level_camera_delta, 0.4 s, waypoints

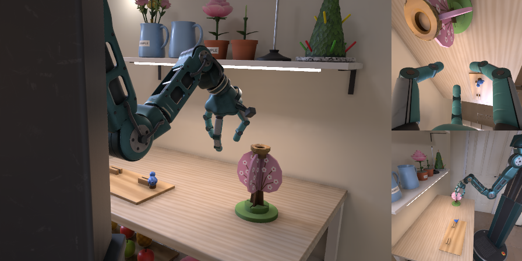R 80 218 879, 5 94 33, -98 11 -18, 60, tips 0 -39 152, 33 19 152, -33 19 152. Base. Camera 1273, 0 22 98, 100 -2 0

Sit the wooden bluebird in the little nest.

R374563557496536509501t500501500i500500500m500500500 B500500500
